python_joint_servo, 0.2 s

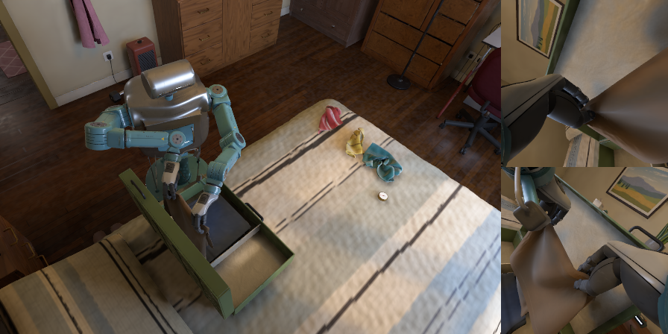R joints 141 18 -106 106 66 -101 118, 608 -109 322, 33 -13 -93, 76 -55 35, 5, tips 14 33 124, 23 52 126, 4 53 125. L joints 101 -2 -44 51 49 -54 -14, 785 -45 322, 46 -15 -87, -56 71 -42, 5, tips 17 -36 123, 21 -56 125, 4 -56 125. Torso joints 120. Base. Camera 1327 -154 1409, -54 29 -79, 38 92 7
right.servo_j([2.468, 0.308, -1.848, 1.853, 1.156, -1.766, 2.061])
right.gripper.move(0.005)
right.move_thumb(0.014, 0.033, 0.124)
right.move_index(0.023, 0.052, 0.126)
right.move_middle(0.004, 0.053, 0.125)
left.servo_j([1.754, -0.029, -0.763, 0.896, 0.853, -0.950, -0.248])
left.gripper.move(0.005)
left.move_thumb(0.017, -0.036, 0.123)
left.move_index(0.021, -0.056, 0.125)
left.move_middle(0.004, -0.056, 0.125)
torso.move(0.120)
base.move(0.000, 0.000, 0.000)

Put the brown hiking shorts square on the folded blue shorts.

right.servo_j([2.460, 0.315, -1.853, 1.863, 1.146, -1.762, 2.068])
right.gripper.move(0.000)
right.move_thumb(0.017, 0.055, 0.117)
right.move_index(0.020, 0.037, 0.120)
right.move_middle(0.004, 0.047, 0.122)
left.servo_j([1.746, -0.034, -0.765, 0.889, 0.851, -0.933, -0.257])
left.gripper.move(0.000)
left.move_thumb(0.017, -0.053, 0.117)
left.move_index(0.021, -0.044, 0.120)
left.move_middle(0.004, -0.050, 0.122)
